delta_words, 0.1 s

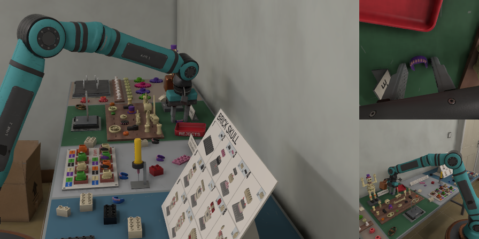R 2 626 1862, -8 97 23, -95 -1 -31, 40. Base. Camera 641, 0 32 95, 100 0 0

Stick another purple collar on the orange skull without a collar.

R down 1 away 1 close 3 B500500500
